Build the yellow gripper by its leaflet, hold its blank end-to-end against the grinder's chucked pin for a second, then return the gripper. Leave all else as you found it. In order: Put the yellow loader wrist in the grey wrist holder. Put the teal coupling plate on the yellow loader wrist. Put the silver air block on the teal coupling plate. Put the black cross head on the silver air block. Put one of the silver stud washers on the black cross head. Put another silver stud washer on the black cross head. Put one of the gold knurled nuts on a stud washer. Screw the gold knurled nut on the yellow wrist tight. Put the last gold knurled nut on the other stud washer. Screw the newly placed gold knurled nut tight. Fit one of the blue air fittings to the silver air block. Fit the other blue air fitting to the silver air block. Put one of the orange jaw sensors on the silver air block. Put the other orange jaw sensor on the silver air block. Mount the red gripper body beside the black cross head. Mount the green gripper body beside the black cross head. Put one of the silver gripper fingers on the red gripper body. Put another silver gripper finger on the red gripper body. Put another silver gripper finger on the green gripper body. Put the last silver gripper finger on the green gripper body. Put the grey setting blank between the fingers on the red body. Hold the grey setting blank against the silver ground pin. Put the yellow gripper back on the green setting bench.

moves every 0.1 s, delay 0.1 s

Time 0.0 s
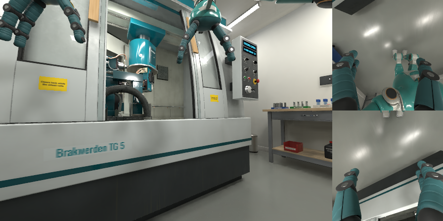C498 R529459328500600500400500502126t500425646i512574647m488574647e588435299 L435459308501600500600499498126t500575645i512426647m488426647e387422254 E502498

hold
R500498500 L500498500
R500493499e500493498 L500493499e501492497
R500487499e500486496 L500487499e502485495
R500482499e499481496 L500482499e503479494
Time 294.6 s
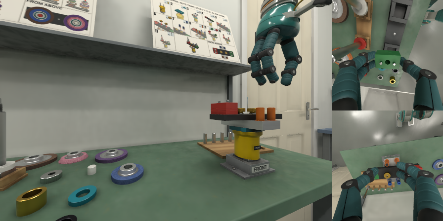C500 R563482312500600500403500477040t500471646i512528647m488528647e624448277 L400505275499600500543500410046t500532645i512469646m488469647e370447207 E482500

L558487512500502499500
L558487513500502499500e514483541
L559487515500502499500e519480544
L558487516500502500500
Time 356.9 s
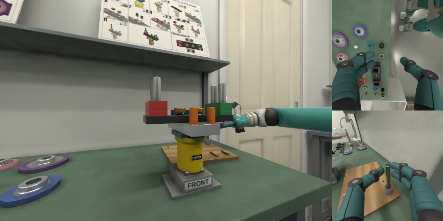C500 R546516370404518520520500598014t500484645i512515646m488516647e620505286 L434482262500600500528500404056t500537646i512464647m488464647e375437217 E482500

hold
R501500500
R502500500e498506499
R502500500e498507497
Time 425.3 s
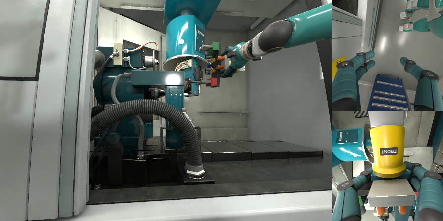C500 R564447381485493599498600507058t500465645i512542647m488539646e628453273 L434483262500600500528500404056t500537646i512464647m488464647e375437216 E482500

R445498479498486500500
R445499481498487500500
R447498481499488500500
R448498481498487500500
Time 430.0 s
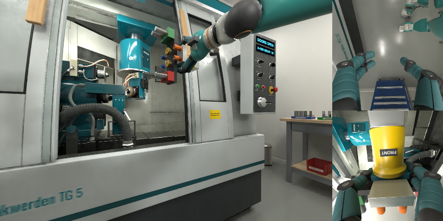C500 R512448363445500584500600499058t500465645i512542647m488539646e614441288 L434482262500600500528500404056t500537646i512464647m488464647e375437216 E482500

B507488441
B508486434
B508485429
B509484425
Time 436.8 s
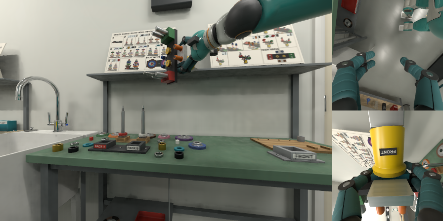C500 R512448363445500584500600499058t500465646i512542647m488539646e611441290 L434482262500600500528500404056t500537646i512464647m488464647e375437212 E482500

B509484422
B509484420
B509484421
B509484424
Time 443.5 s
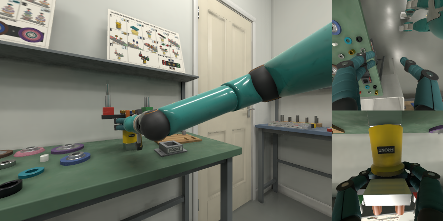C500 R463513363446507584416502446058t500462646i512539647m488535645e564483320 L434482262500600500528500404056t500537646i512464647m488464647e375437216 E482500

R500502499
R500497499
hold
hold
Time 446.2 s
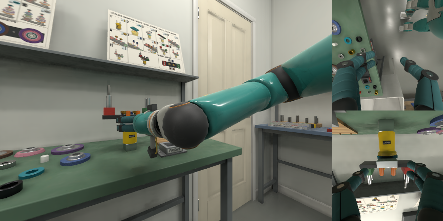C500 R477509341446507584416502446087t500448645i512551647m488552646e574484319 L434482262500600500528500404056t500537646i512464647m488464647e375437216 E482500

R512488482
R507493489
R503496495
hold
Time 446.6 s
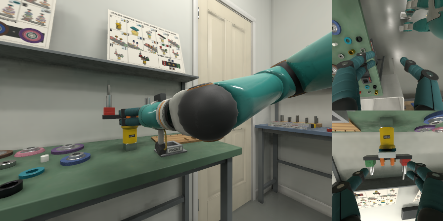C500 R482505334446507584416502446087t500448645i512551647m488552646e576480319 L434482262500600500528500404056t500537646i512464647m488464647e375437216 E482500

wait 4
R499501501
hold
hold
hold
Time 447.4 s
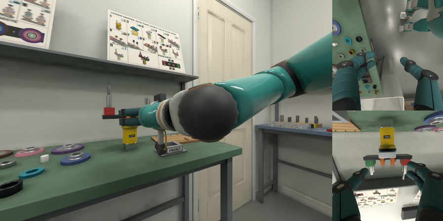C500 R482505334446507584416502446087t500448645i512551647m488552646e576481319 L434482262500600500528500404056t500537646i512464647m488464647e375437216 E482500

hold
hold
hold
hold
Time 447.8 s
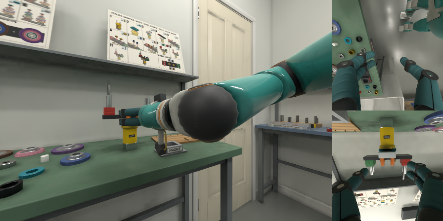C500 R482505334446507584416502446087t500448645i512551647m488552646e576481319 L434482262500600500528500404056t500537646i512464647m488464647e375437216 E482500

hold
hold
hold
hold
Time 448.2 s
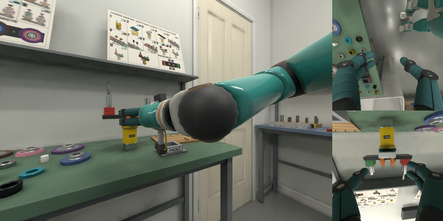C500 R482505334446507584416502446087t500448645i512551647m488552646e576481319 L434482262500600500528500404056t500537646i512464647m488464647e375437216 E482500

done
